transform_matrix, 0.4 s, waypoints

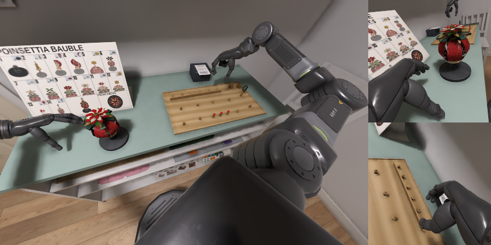R 381 -595 961, 1 3 -100, 98 22 1, 47, tips 15 16 124, 23 78 126, 7 78 125, -10 40 66, -22 39 60. L 562 84 861, -36 -39 -85, -31 91 -29, 96, tips 15 12 123, 21 -106 124, 4 -106 125, -13 -107 122, -28 -104 102. Base. Head -43 49. Camera 100 -55 1305, 40 -44 -80, -67 -74 7
right matrix: -0.221 0.975 0.008 0.381 0.975 0.221 0.030 -0.595 0.028 0.014 -1.000 0.961; gripper: 0.047; thumb: 0.015 0.016 0.124; index: 0.023 0.078 0.126; middle: 0.007 0.078 0.125; ring: -0.010 0.040 0.066; little: -0.022 0.039 0.060
left matrix: -0.879 -0.307 -0.365 0.562 -0.154 0.908 -0.390 0.084 0.451 -0.287 -0.845 0.861; gripper: 0.096; thumb: 0.015 0.012 0.123; index: 0.021 -0.106 0.124; middle: 0.004 -0.106 0.125; ring: -0.013 -0.107 0.122; little: -0.028 -0.104 0.102
base: 0.000 0.000 0.000
head: -0.742 0.855

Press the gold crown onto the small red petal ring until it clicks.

right matrix: 0.074 0.997 0.004 0.355 0.997 -0.074 0.011 -0.733 0.011 0.003 -1.000 0.917; ring: -0.009 0.040 0.066; little: -0.021 0.039 0.060
left matrix: -0.879 -0.306 -0.365 0.562 -0.154 0.908 -0.390 0.084 0.451 -0.287 -0.845 0.861
